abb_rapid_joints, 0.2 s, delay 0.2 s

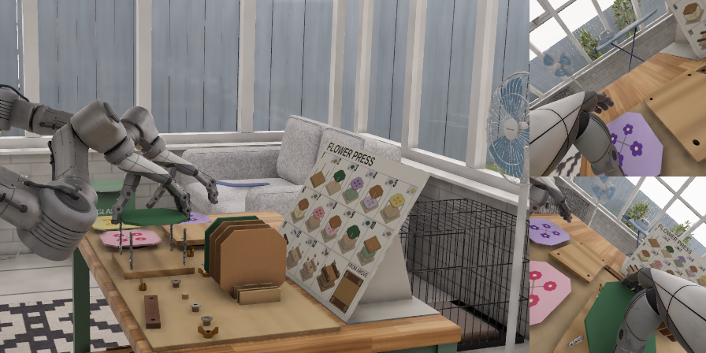R joints 56 16 -58 101 21 -100 74, 642 32 109, 1 -1 -100, 100 0 1, 104, tips 7 -22 126, 25 121 129, 7 119 131, -11 120 127. L joints 52 55 -58 81 53 -48 45, 792 337 59, 2 -8 -100, -100 0 -2, 104, tips 6 31 123, 25 -132 122, 7 -132 122, -11 -133 118. Torso joints 739. Base. Camera 274 -1629 526, 34 92 -19, 94 -34 3
T_ROB_R: MoveAbsJ [56.0,15.7,-58.2,101.4,20.5,-100.3,73.7], vmax, fine, tool0;
T_ROB_R: g_MoveTo 103.7;
T_ROB_R: Set_thumb [7.4,-22.4,126.3];
T_ROB_R: Set_index [25.0,121.0,129.4];
T_ROB_R: Set_middle [6.5,119.1,131.1];
T_ROB_R: Set_ring [-11.2,120.5,127.0];
T_ROB_L: MoveAbsJ [52.0,54.8,-57.6,80.6,52.8,-48.1,45.0], vmax, fine, tool0;
T_ROB_L: g_MoveTo 103.7;
T_ROB_L: Set_thumb [6.3,30.7,122.8];
T_ROB_L: Set_index [24.9,-131.7,121.9];
T_ROB_L: Set_middle [6.6,-132.2,121.8];
T_ROB_L: Set_ring [-11.4,-132.5,117.9];
Set_torso [739.3];
Set_base [0.0,0.0,0.0];

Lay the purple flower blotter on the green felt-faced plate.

T_ROB_R: MoveAbsJ [56.0,15.8,-58.1,101.2,20.5,-100.1,73.6], vmax, fine, tool0;
T_ROB_R: Set_thumb [4.3,-26.6,123.4];
T_ROB_R: Set_index [24.5,115.6,131.7];
T_ROB_R: Set_middle [6.5,117.7,131.4];
T_ROB_R: Set_ring [-11.2,117.6,127.9];
T_ROB_L: MoveAbsJ [51.8,54.9,-57.5,80.7,52.7,-48.0,45.1], vmax, fine, tool0;
T_ROB_L: Set_thumb [6.6,30.2,122.4];
T_ROB_L: Set_index [24.9,-131.4,121.7];
T_ROB_L: Set_middle [6.6,-131.3,122.0];
T_ROB_L: Set_ring [-11.5,-133.3,118.1];
Set_base [-0.1,-0.1,0.0];
